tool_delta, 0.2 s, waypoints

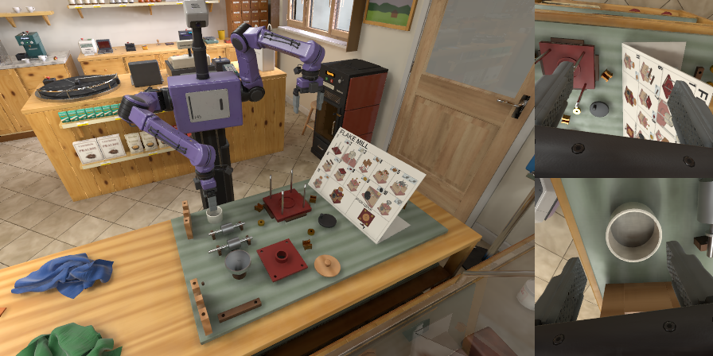R -230 708 817, 0 100 1, 42 1 -91, 80. L 164 437 1086, 0 100 0, 95 0 32, 94. Base. Camera 816, 0 59 81, 100 1 0

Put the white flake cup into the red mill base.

R504507503499500501500 L501500500
